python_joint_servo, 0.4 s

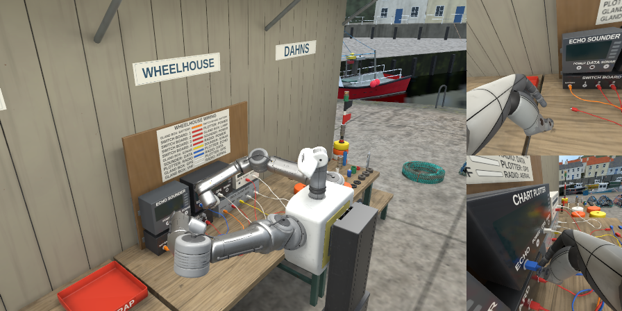R joints 100 17 -105 64 -114 90 -5, 749 -33 179, 64 -1 -77, -1 -100 0, 0, tips 17 41 134, 19 59 136, 6 47 79, -11 44 70. L joints 109 106 -116 130 -117 41 -88, 498 344 253, 17 -39 -91, -91 -41 0, 16, tips 15 -28 134, 16 -74 135, 7 -47 80, -11 -44 71. Torso joints 783. Base. Camera -456 1078 1168, 61 -69 -38, -76 -65 -3
right.servo_j([1.746, 0.289, -1.826, 1.114, -1.988, 1.572, -0.091])
right.gripper.move(0.000)
right.move_thumb(0.017, 0.041, 0.134)
right.move_index(0.019, 0.059, 0.136)
right.move_middle(0.006, 0.047, 0.079)
right.move_ring(-0.011, 0.044, 0.070)
left.servo_j([1.901, 1.856, -2.027, 2.268, -2.037, 0.707, -1.539])
left.gripper.move(0.016)
left.move_thumb(0.015, -0.028, 0.134)
left.move_index(0.016, -0.074, 0.135)
left.move_middle(0.007, -0.047, 0.080)
left.move_ring(-0.011, -0.044, 0.071)
torso.move(0.783)
base.move(0.000, 0.000, 0.000)

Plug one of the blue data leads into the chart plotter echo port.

right.servo_j([1.730, 0.266, -1.826, 1.032, -1.997, 1.546, -0.140])
right.move_thumb(0.020, 0.070, 0.122)
right.move_index(0.023, 0.030, 0.122)
right.move_middle(0.007, 0.047, 0.074)
right.move_ring(-0.011, 0.043, 0.066)
left.servo_j([1.897, 1.844, -2.030, 2.255, -2.035, 0.700, -1.539])
left.move_middle(0.007, -0.048, 0.080)
left.move_ring(-0.011, -0.044, 0.070)
